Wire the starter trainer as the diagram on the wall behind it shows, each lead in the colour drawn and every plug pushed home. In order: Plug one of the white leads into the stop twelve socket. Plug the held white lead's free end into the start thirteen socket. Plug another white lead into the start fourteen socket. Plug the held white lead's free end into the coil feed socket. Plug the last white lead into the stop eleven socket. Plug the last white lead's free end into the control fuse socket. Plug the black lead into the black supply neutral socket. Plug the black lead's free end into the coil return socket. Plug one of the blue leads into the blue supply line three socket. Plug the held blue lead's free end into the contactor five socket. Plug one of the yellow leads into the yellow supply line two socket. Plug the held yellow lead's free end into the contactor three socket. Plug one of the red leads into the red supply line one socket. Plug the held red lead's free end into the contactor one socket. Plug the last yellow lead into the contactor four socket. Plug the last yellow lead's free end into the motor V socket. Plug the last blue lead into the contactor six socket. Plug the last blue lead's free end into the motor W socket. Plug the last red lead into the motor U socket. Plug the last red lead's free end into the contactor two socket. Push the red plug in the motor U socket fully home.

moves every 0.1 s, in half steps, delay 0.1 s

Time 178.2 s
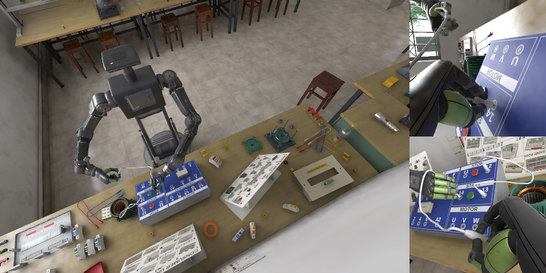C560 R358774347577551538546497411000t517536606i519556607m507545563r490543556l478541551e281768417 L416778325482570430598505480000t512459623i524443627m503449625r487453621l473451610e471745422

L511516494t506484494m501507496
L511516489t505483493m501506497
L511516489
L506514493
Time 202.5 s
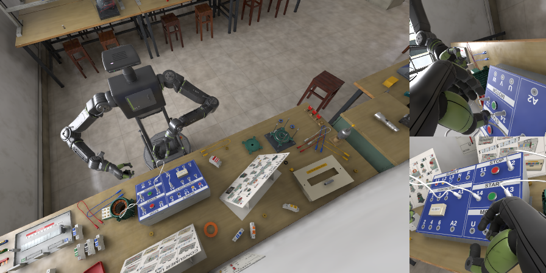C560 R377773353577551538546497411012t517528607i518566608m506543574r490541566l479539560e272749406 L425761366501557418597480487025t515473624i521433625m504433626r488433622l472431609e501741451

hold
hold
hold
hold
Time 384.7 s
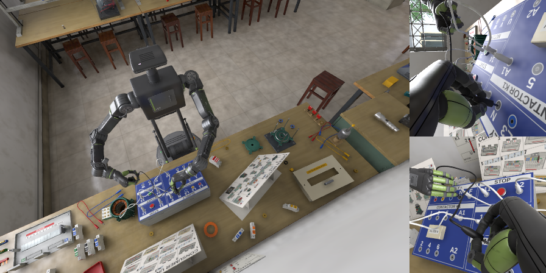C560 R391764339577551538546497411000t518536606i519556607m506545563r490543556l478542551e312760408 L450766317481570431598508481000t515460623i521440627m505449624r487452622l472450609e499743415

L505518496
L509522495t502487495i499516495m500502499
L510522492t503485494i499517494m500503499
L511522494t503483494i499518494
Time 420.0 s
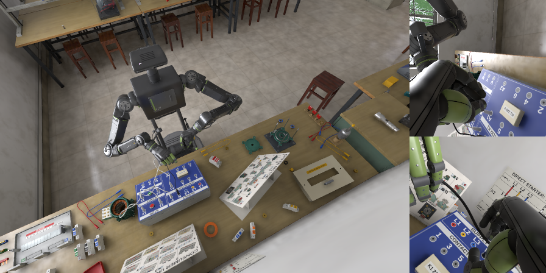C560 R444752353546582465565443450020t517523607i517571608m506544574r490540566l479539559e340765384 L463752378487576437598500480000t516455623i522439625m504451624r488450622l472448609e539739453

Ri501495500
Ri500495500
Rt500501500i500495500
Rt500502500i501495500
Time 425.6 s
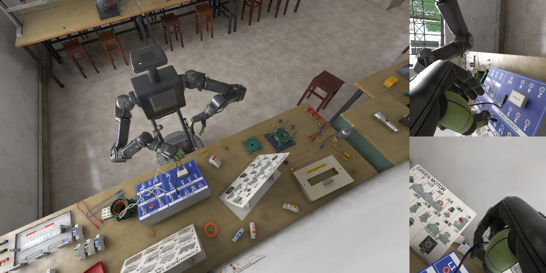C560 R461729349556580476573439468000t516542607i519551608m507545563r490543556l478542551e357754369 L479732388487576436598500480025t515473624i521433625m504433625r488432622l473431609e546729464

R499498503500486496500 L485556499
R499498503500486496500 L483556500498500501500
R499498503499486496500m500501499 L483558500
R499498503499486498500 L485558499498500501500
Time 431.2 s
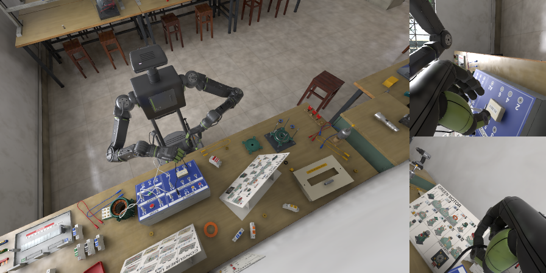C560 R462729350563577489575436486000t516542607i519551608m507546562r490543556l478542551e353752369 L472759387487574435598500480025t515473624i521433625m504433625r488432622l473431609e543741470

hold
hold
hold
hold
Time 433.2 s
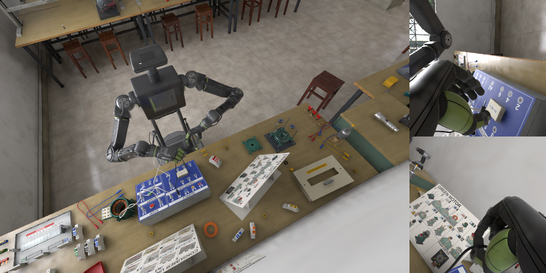C560 R462729350563577489575436486000t516542607i519551608m507546562r490543556l478542551e353752369 L473759387487574435598500480025t515473624i521433625m504433625r488432622l473431609e543741470

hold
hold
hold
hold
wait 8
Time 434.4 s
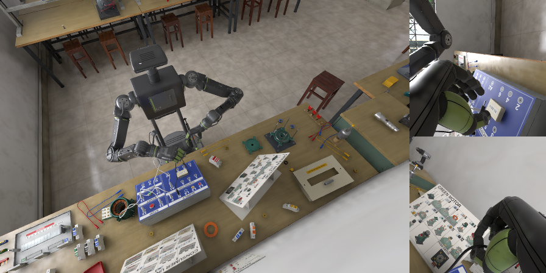C560 R462729350563577489575436486000t516542607i519551608m507546562r490543556l478542551e353752369 L473759387487574435598500480025t515473624i521433625m504433625r488432622l473431609e543741470

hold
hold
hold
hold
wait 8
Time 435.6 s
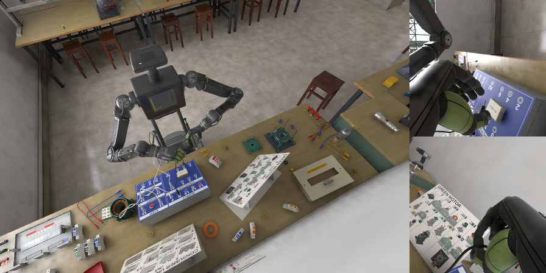C560 R462729350563577489575436486000t516542607i519551608m507546562r490543556l478542551e353752369 L473759387487574435598500480025t515473624i521433625m504433625r488432622l473431609e543741470

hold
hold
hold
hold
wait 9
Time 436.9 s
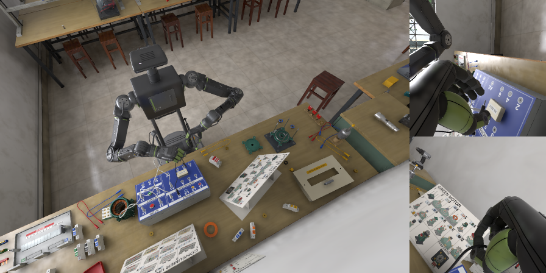C560 R462729350563577489575436486000t516542607i519551608m507546562r490543556l478542551e353752369 L473759387487574435598500480025t515473624i521433625m504433625r488432622l473431609e543741470

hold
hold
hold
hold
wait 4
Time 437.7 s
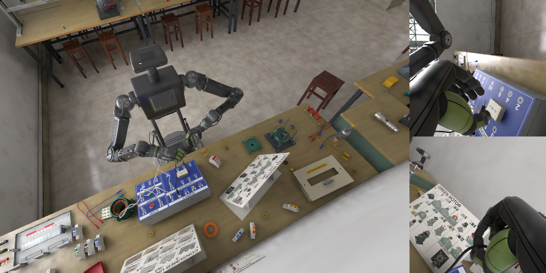C560 R462729350563577489575436486000t517542607i519551608m507546562r490543556l478542551e353752369 L472759387487574435598500480025t515473624i521433625m504433625r488432622l473431609e543741470

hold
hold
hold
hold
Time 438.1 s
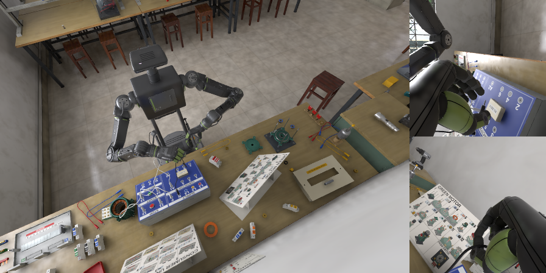C560 R462729350563577489575436486000t517542607i519551608m507546562r490543556l478542551e353752369 L473759387487574435598500480025t515473624i521433625m504433625r488432622l473431609e543741470

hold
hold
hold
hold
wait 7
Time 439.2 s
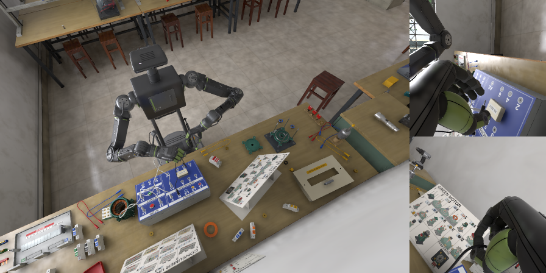C560 R462729350563577489575436486000t517542607i519551608m507546562r490543556l478542551e353752369 L472759387487574435598500480025t515473624i521433625m504433625r488432622l473431609e543741470

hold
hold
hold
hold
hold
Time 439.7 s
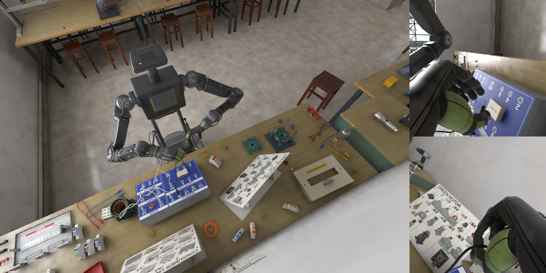C560 R462729350563577489575436486000t517542607i519551608m507546562r490543556l478542551e353752369 L473759387487574435598500480025t515473624i521433625m504433625r488432622l473431609e543741470

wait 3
L495498498500496500500t500501500i500498500m500499500r500499500l500498500
L478502481500478500500t500502500m500498500r500498500
L456506463500460500500
L446504452498450501500m500499500
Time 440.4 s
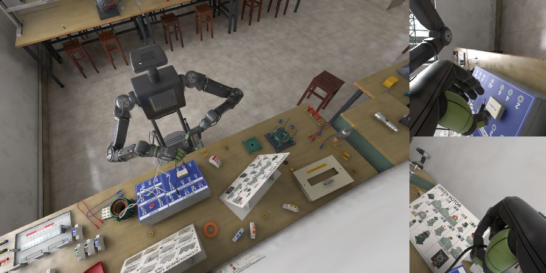C560 R462729350563577488575436486000t517542607i519551608m507546562r490543556l478542551e353752369 L470760384494575434600500491028t515474624i521432625m504431625r488431622l473429609e541743464

L442504449497446499500
L444504448497446499500
L446504448497446499500
L448504447498446501500
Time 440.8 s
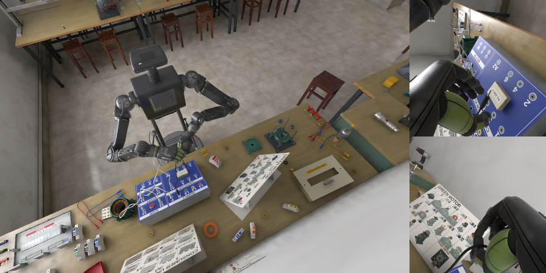C560 R462730350563577488575436486000t517542607i519551608m507546562r490543556l478542551e353752369 L460762372521574436595499530029t515475624i521431625m504431625r488430622l473429609e529751445

L449504451496448501500
L467500470497466499500
hold
L501498502
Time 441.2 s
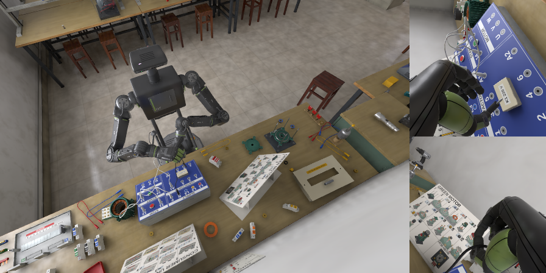C560 R461730350563577489575436486000t517542607i519551608m507546562r490543556l478542551e353752369 L452762364539573444582500557029t515475624i521431625m504431625r488430622l473429609e516756433

hold
hold
hold
hold
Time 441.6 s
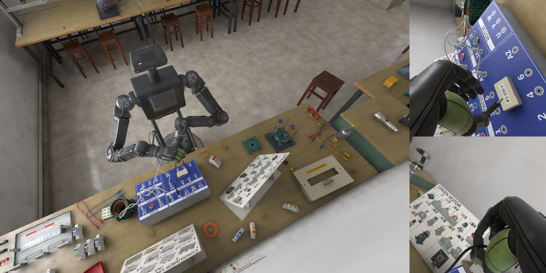C560 R462729350563577489575436486000t517542607i519551608m507546562r490543556l478542551e353752369 L452763364539573444582500557029t515475624i521431625m504431625r488430622l473429609e516756433

hold
hold
hold
hold
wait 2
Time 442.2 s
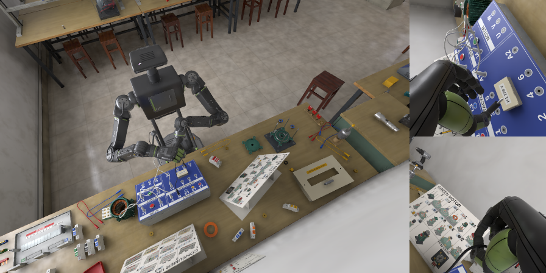C560 R462730350563577489575436486000t517542607i519551608m507546562r490543556l478542551e353752369 L452763364539573444582500557029t515475624i521431625m504431625r488430622l473429609e516756433

hold
hold
hold
hold
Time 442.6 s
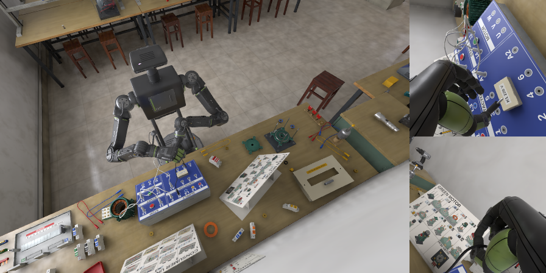C560 R462730350563577489575436486000t517542607i519551608m507546562r490543556l478542551e353752369 L452763364539573444582500557029t515475624i521431625m504431625r488430622l473429609e516756433

hold
hold
hold
hold
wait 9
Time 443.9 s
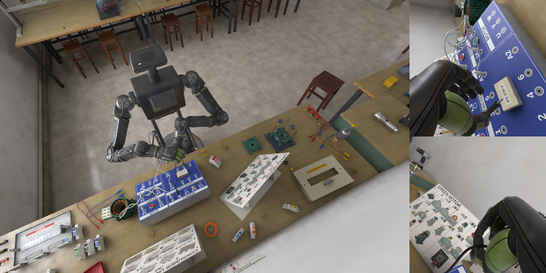C560 R462730350563577489575436486000t517542607i519551608m507546562r490543556l478542551e353752369 L452763364539573444582500557029t515475624i521431625m504431625r488430622l473429609e516756433

hold
hold
hold
L505508492501498502500
L512520481503496503500
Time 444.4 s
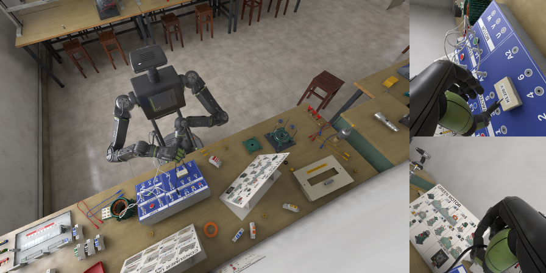C560 R462729350563577489575436486000t517542607i519551608m507546562r490543556l478542551e353752369 L453763363539573444582500557029t515475624i521431625m504431625r488430622l473429609e516756434

L515526477506496504500
L515524477504496505500
L515524477503494503500
L514522480503496503500
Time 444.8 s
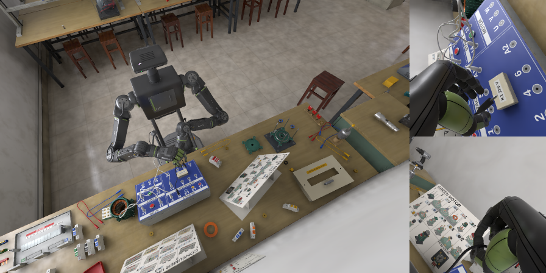C560 R462730350563577489575436486000t517542607i519551608m507546562r490543556l478542551e353752369 L456769358539576449580500560029t515475624i521431625m504431625r488430622l473429609e516758435

L507514489503498503500
hold
hold
hold
hold
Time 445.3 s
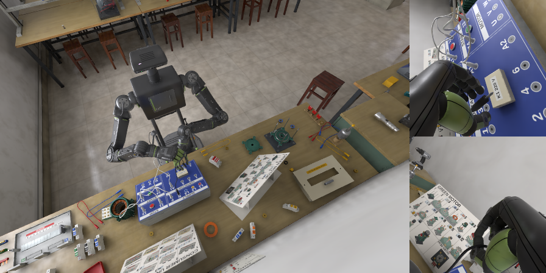C560 R462729350563577489575436486000t517542607i519551608m507546562r490543556l478542551e353752369 L457771356538578450579500561029t515475624i521431625m504431625r488430622l473429609e516758435

hold
L501498504
hold
hold
hold
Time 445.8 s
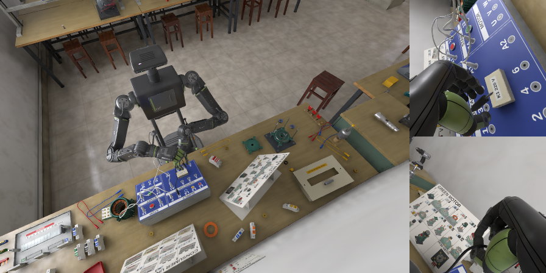C560 R462730350563577489575436486000t517542607i519551608m507546562r490543556l478542551e353752369 L457772357538578450579500561029t515475624i521431625m504431625r488430622l473429609e516758435

hold
hold
hold
hold
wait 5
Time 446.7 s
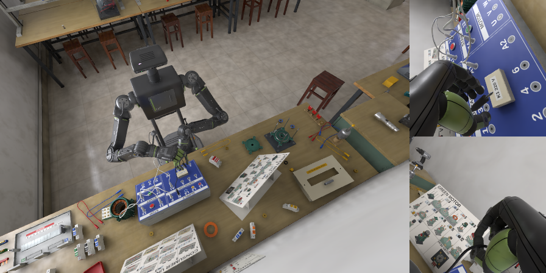C560 R462730350563577489575436486000t517542607i519551608m507546562r490543556l478542551e353752369 L457771357538578450579500561029t515475624i521431625m504431625r488430622l473429609e516758435

hold
hold
hold
hold
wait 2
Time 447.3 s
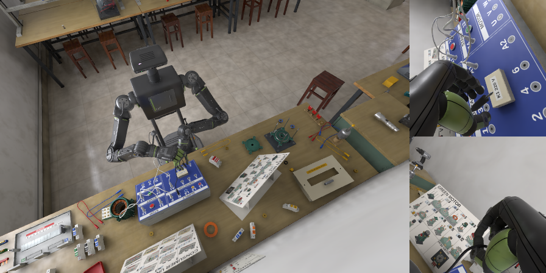C560 R462729350563577489575436486000t517542607i519551608m507546562r490543556l478542551e353752369 L457771357538578450579500561029t515475624i521431625m504431625r488430622l473429609e516758435

hold
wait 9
L501496502
L500496504t500496500i500505500m500505500r500506500l500505500
L500496504
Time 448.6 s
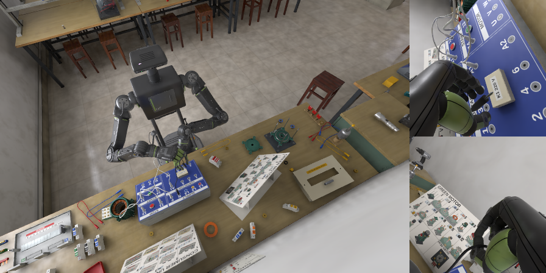C560 R462730350563577489575436486000t517542607i519551608m507546562r490543556l478542551e353752369 L457771357538578450579500561029t515475624i521431625m504431625r488431622l473429609e516758435

Lt500496500i500505500m500505500r500506500l500505500
Lt500496500i500505500m500505500r500506500l500505500
Li500505500m500505500r500506500l500505500
Lt500497500i500506500m500505500r500506500l500505500
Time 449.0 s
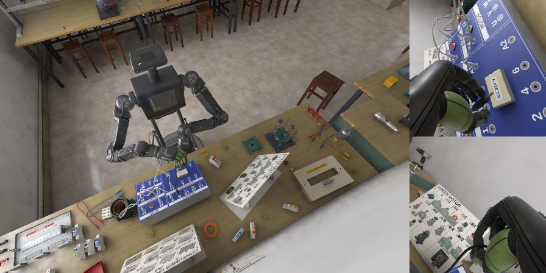C560 R462729350563577489575436486000t517542607i519551608m507546562r490543556l478542551e353752369 L457771357538578450579500561017t515470624i521438626m504438626r487439622l473436609e516758435

Lt500496500i500506500m500505500r500506500l500505500
Lt500496500i500506500m500505500r500506500l500504500
Lt500496500i500506500m500506500r500506499l500505500
Lt500499500i500503500m500501500r500505499l500506500
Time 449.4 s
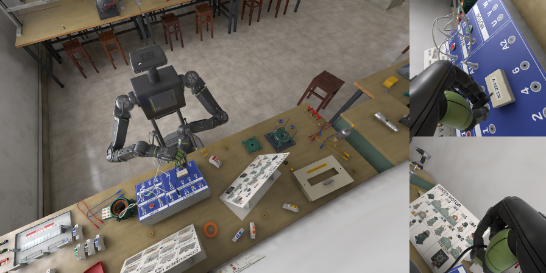C560 R462730350563577489575436486000t517542607i519551608m507546562r490543556l478542551e353752369 L457771357538578450579500561008t515467624i521445626m504444626r487446622l473442609e516758435

Lt500495498i500503498m500501499l500506500
Lt501489496i500504497m500501498
Lt501485496i499508497m500505498r500502500l500504500
Lt501488497
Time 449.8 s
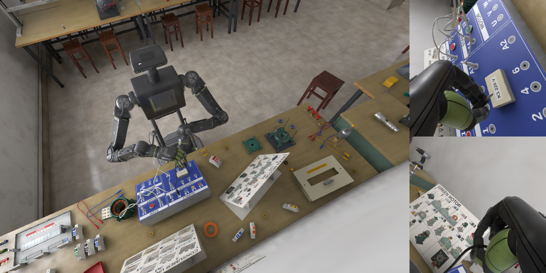C560 R462730350563577489575436486000t517542607i519551608m507546562r490543556l478542551e353752369 L457771357538578450579500561001t515462623i521448624m504445625r487450621l473448609e516758435

Lr500501500
Lr500501500
Lt501494498m500501500
Li500506498
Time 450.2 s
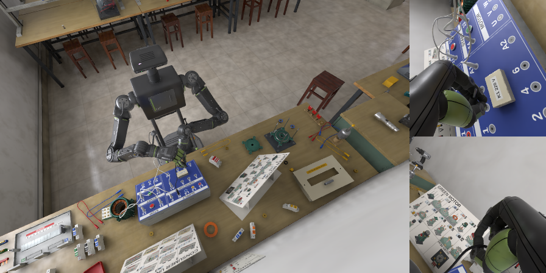C560 R462730350563577489575436486000t517542607i519551608m507546562r490543556l478542551e353752369 L457771357538578450579500561000t515459623i520449625m504449624r487452621l473450609e516758435

Lr500501500l500501500
Lt501496499i500504499
Lt501500500i500502499m500499500
hold
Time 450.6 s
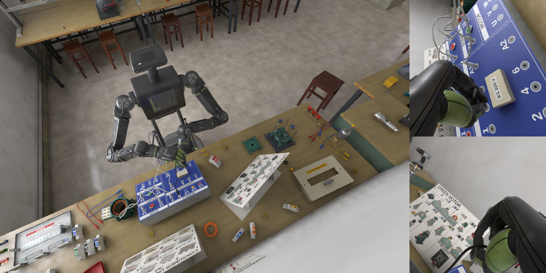C560 R462730350563577489575436486000t517542607i519551608m507546562r490543556l478542551e353752369 L457771357538578450579500561000t515459623i521449625m504449624r487452621l473451609e516758435

Lt500499500
hold
Li500503500
hold
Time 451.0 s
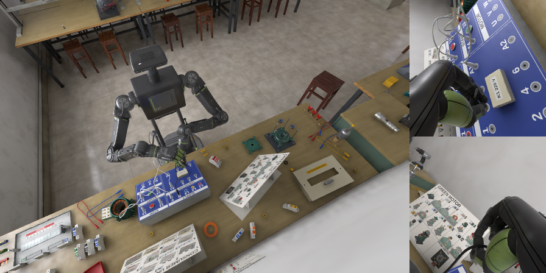C560 R462729350563577489575436486000t517542607i519551608m507546562r490543556l478542551e353752369 L457771357538578450579500561000t515460623i521449625m504448624r487453621l473451609e516758435

Lt501497499
Lm500501501
hold
Lm500501500
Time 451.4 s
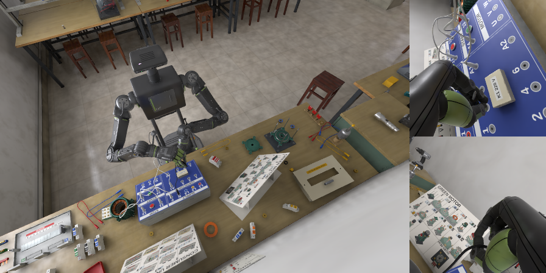C560 R462729350563577489575436486000t517542607i519551608m507546562r490543556l478542551e353752369 L457771357538578450579500561000t515460623i521450626m504449625r487453621l473451609e516758435

Li499503499
hold
hold
hold
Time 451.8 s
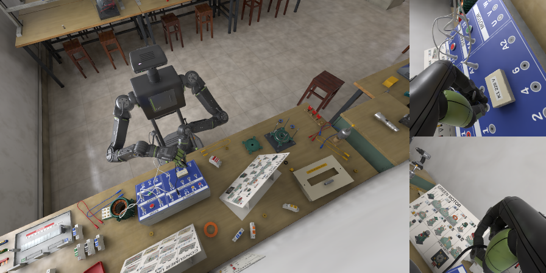C560 R462730350563577489575436486000t517542607i519551608m507546562r490543556l478542551e353752369 L457771357538578450579500561000t515461623i521450625m504450624r487453621l473451609e516758435

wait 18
Li500503499
Lt501500500i500498500m500497501r500496501l499495501
Lt500508501i501489501m500489501r500489501l497487501
Lt500513501i500485500m500487500r499477502l499483500
Lt500512501i500484500m500487500r500482501l501484499
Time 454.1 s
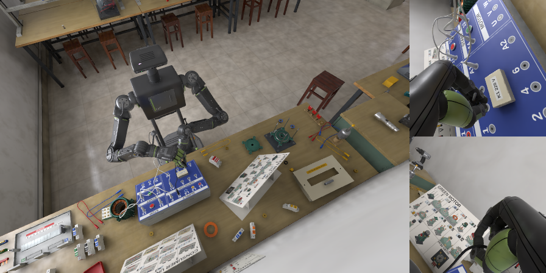C560 R462730350563577489575436486000t517542607i519551608m507546562r490543556l478542551e353752369 L457771357538578450579500561005t515465624i521446626m504443625r487446622l471443610e516758435

Li500489499m500491500r501490499
Lt500503500r501498498l501494500
hold
Ll500499500
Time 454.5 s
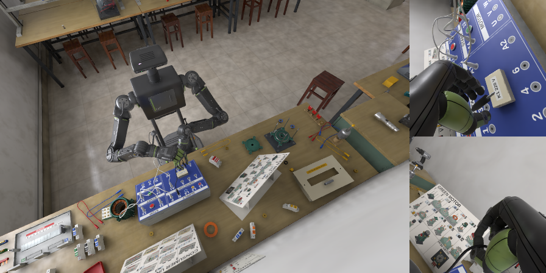C560 R462730350563577489575436486000t517542607i519551608m507546562r490543556l478542551e353752369 L457771357538578450579500561027t515474625i521432625m504432625r488432622l473430609e516758435

hold
L501498502497500499500
L500500504488500492500
L498502505479502484500
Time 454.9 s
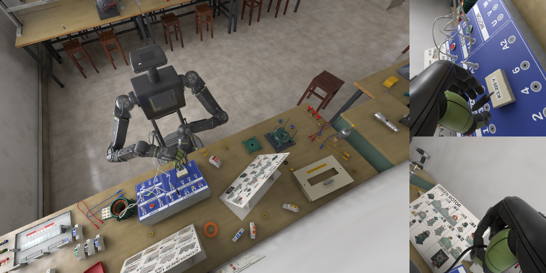C560 R462730350563577489575436486000t517542607i519551608m507546562r490543556l478542551e353752369 L457771357539576449579500561028t515474624i521432625m504432625r488431621l473429609e516759436

L497502508473504480500
L498502507471502479500
L498504507471502479500
L498504505471502479500
